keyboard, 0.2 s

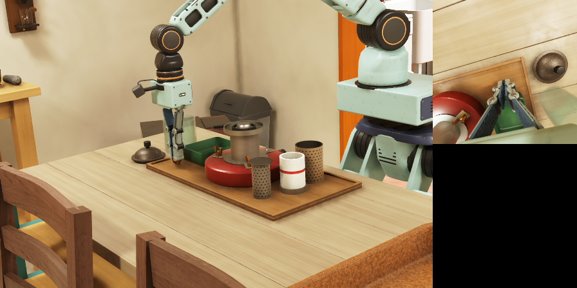R -132 504 1623, 0 100 -1, -60 1 80, 3. Base. Camera 547, -2 29 96, 100 7 0

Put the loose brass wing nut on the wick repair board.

> f4 w1 x3
